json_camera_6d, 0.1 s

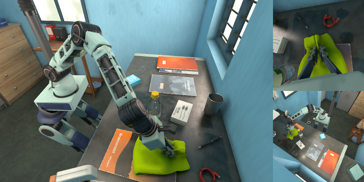R 141 245 582, 55 65 53, -2 65 -76, 9. Base. Camera 614, -3 -76 -64
{"arm": {"position": [0.141, 0.245, 0.582], "rotation": [0.838, -0.404, -0.367, -0.023, 0.646, -0.763], "gripper": 0.009}, "base": [0.000, 0.000, 0.000]}

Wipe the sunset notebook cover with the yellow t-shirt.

{"arm": {"position": [0.099, 0.245, 0.590], "rotation": [0.854, -0.353, -0.381, -0.075, 0.642, -0.763], "gripper": 0.005}, "base": [0.000, 0.000, 0.000]}
